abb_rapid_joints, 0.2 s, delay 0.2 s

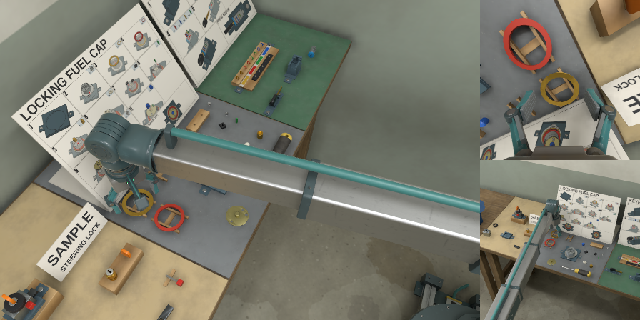R joints 18 90 269 248 0 -90 39, 978 -304 29, 0 0 -100, 84 55 0, 83. Torso joints 589. Base. Camera 748 157 828, -2 -58 -81, -100 2 1
MoveAbsJ [18.1,90.1,268.6,248.4,-0.1,-90.3,38.7], vmax, fine, tool0;
g_MoveTo 83.2;
Set_torso [588.9];
Set_base [0.0,0.0,0.0];

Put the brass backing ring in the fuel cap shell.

MoveAbsJ [18.2,89.1,268.8,248.7,-0.1,-89.3,38.7], vmax, fine, tool0;
